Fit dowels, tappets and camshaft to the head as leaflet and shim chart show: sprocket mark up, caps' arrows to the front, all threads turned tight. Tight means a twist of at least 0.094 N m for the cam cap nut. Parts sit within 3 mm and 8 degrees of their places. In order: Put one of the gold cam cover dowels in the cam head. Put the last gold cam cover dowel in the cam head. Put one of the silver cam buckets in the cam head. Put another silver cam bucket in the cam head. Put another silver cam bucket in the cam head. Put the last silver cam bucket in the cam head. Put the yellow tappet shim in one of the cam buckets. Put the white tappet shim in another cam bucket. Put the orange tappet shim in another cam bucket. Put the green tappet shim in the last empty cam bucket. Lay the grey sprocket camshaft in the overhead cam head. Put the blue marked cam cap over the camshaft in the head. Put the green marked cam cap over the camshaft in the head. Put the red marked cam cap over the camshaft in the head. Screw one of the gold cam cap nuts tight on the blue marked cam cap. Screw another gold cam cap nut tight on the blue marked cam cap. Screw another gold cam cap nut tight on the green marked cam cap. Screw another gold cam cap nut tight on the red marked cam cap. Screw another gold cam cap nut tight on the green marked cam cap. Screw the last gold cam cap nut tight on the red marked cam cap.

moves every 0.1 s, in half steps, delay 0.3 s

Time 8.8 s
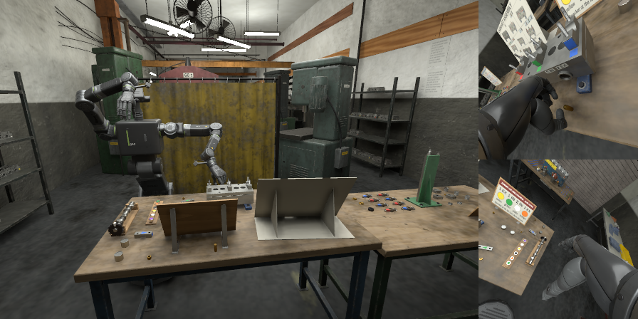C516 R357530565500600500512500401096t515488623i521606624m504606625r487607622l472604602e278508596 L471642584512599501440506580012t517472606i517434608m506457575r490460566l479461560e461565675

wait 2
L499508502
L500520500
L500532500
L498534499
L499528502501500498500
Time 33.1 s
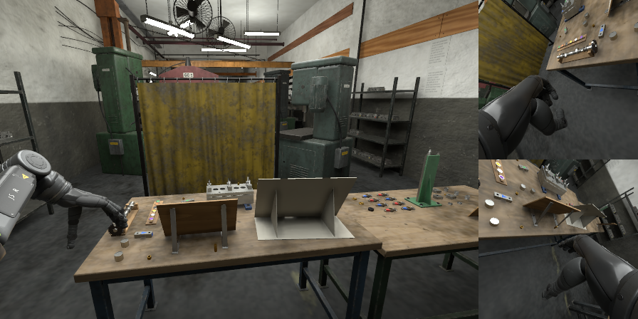C516 R406592384514598489562499578096t515488623i521606624m504606625r487607622l472604602e412563297 L290598454487599511438500421011t518472606i517434608m506457574r490460566l478460559e211579446

B529460568
B529460568
B527464562
B522470552
B516477539
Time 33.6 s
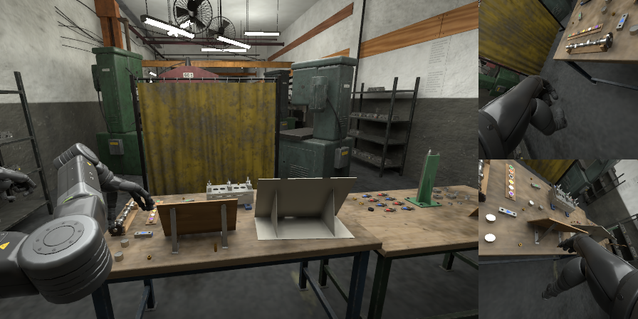C516 R418592412516599493542500591096t515488623i521606624m504606625r487607622l472604602e441563329 L288598453484598507458500409011t518472606i518434608m506457574r490460566l478460559e212579427

B509486523
hold
hold
hold
hold
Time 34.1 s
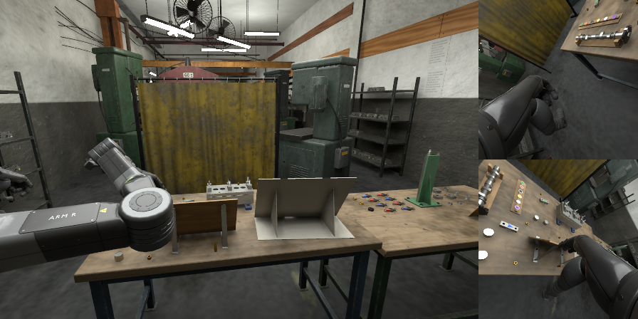C516 R420593428516599495531500595096t515488623i521606624m504606625r487607622l472604602e453563348 L287598452483598505470500405011t518472606i518434608m506457574r490460566l478460559e213579416

hold
hold
hold
hold
hold
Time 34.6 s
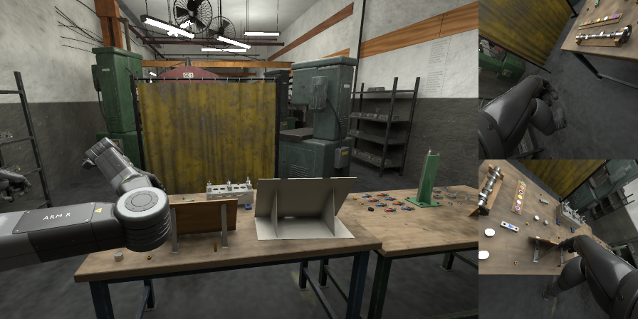C516 R419592428517598495531500595096t515488623i521606624m504606625r487607622l472604602e453563348 L286598452484599505470500405011t518472606i518434608m506457574r490460566l478460559e213579417

hold
Ri499500500m500487500r500495501
Ri496500500m500461491r500472499l501485506
Ri495500500m501444468r501440477l505454502
Ri496500500m502456454r502443452l507438477
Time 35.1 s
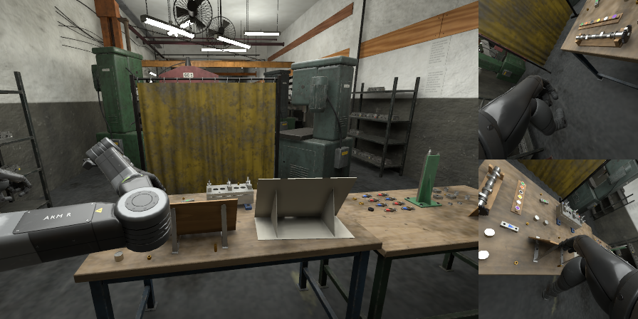C516 R419592428517598495531500595096t515488623i521606624m504606625r487607622l472604602e453563348 L286598452484599505470500405011t518472606i518434608m506457574r490460566l478460559e213579417

Rm502479461r505469449l506455454
Rm501495481r502494470l504484459
Rr500500490l501499482
Rr500500497
R504496498500498500500t500504501i499491501m500500499l501501497
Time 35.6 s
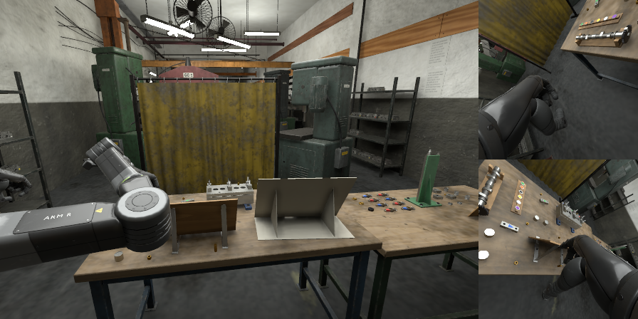C516 R419592428517598495531500595072t515488623i516605624m506544576r490540569l478538566e453563348 L286598452484599505470500405011t518472606i518434608m506457574r490460566l478460559e213579417

R511492496500494497500t500510501i499485501l500501497
R524492491499484494500t500512501i500485496
R546500485498470489500t500511500i500487489
R567512481500460483500t500510494i501488483
R583526483503452480500t500512487i501489488
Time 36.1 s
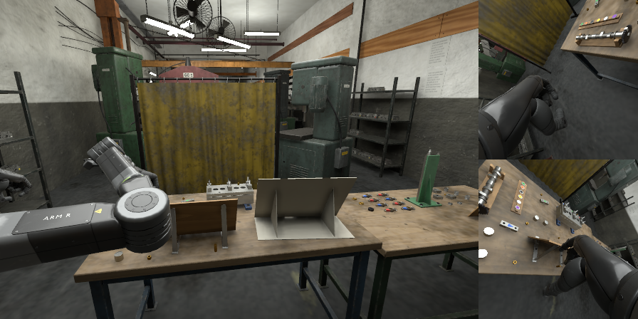C516 R422591427519598495526500597055t515497624i515590624m506544574r490540566l479539560e454563345 L286598452484599505470500405011t518472606i518434608m506457574r490460566l478460559e213579417

R588538486504448478500t500511484i501490494
R592550491506448479500t500510488i501490499
R591558499507450480500t501512494i501495500
R591566509510454480500t502510498i501495500
R587572521510458480500t501505499i500499499
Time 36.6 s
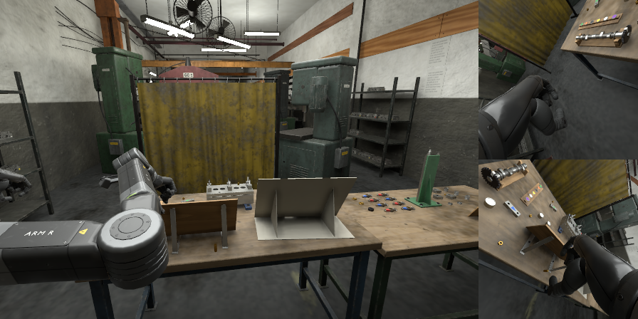C516 R443599424535593508485497599027t516516609i517571608m506544574r490540566l478539560e457566324 L286598452484599505470500405011t518472606i517434608m506457574r490460566l478460559e213579417

R584582531510462483500t500502499i501494498m500500499r500501498l501500499
R579588542510466487500t500498500i500499500m500500501r500501500l501500500
R573596553508472489500t500502500m500500501
R565596564509478492500t500503499i500497499m500500499l500500499e494542571
R552592567506486495500t500501500i500501500m500501500l499500500e489548582
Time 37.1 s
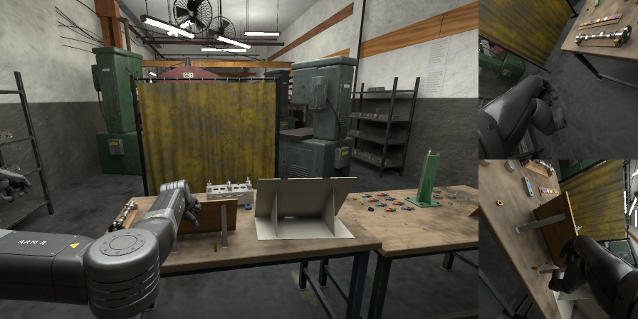C516 R465619431541586529450495586015t517524606i518565607m506543574r490541565l479539559e456569320 L286598452484599505470500405011t518472606i518434608m506457574r490460566l478460559e213579417

R535578559504492495500t500501500i500499500m500501500r500499500l499500500
R517558540t500501501i499502501m500500501l500500501
R503534520l501500500
R498512506i500501500
hold
